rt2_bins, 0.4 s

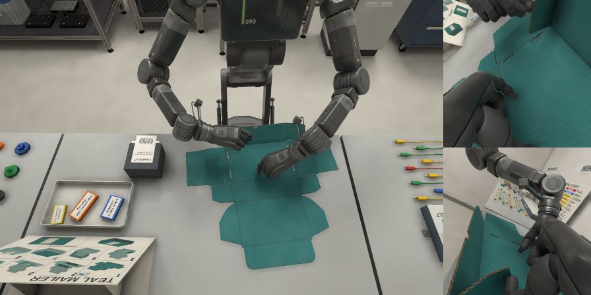R 391 -82 929, -8 51 -86, 20 85 49, 26, tips 17 18 106, 16 75 107, 6 43 74, -10 40 66, -21 40 60. L 478 25 866, 0 -1 -100, -14 99 -1, 52, tips 16 0 124, 14 -91 125, 6 -44 72, -10 -41 65, -21 -39 58. Base. Camera 897 -156 1740, -51 0 -86, 3 100 -2

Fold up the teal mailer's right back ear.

0 167 85 127 97 96 125 186 128 128 128 128 128 128 128 128 128 128 128 128 128 128 128 128 128 128 128 128 128 120 128 128 128 128 128 128 128 128 128 128 128 128 128 128 128 128 128 128
